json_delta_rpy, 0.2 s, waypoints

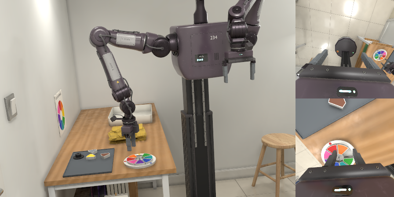R 132 -422 69, 0 0 -100, -89 45 0, 51. L 372 55 403, 0 0 -100, 0 -100 0, 110. Base. Camera 1740 -552 678, -96 14 -22, 16 98 -8

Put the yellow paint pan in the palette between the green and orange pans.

{"right": {"position": {"x": -14.8, "y": -42.8, "z": 0.3}, "rotation": {"roll": 0.1, "pitch": 0.1, "yaw": 17.0}}, "left": {"position": {"x": -0.1, "y": -0.2, "z": -0.1}, "rotation": {"roll": -0.1, "pitch": -0.1, "yaw": 0.0}}, "base": {"forward": 0.2, "left": -0.2, "turn_left": 0.0}}
